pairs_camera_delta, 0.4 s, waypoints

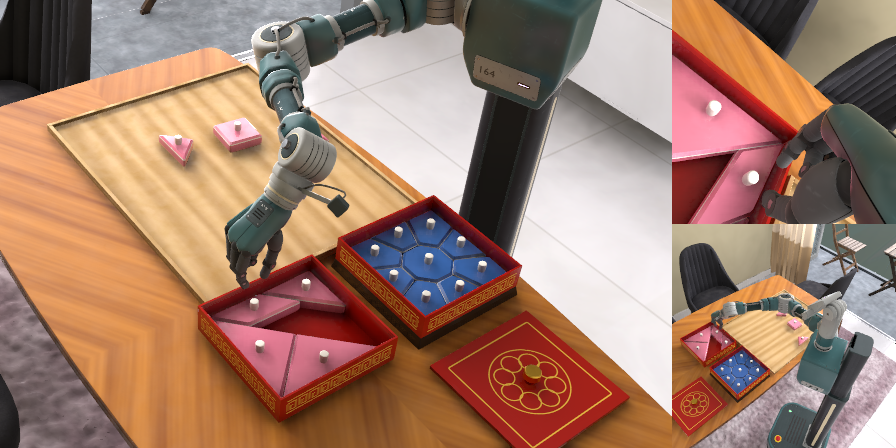R -133 86 1538, -10 76 64, -75 37 -56, 13, tips 15 27 124, 15 67 126, 6 44 71, -10 40 66, -22 40 58. Base. Camera 1909, 9 -76 -65

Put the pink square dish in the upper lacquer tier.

position x=-21 y=-109 z=+108 rotation rx=+0.3 ry=+0.6 rz=+0.2 grip=+1 thumb thumb_x=+0 thumb_y=+0 thumb_z=+0 index index_x=+0 index_y=+0 index_z=+0 middle middle_x=+0 middle_y=+0 middle_z=+2 ring ring_x=+0 ring_y=+0 ring_z=+0 little little_x=+0 little_y=-1 little_z=+2 | base forward=+0 left=+0 turn_left=+0.0
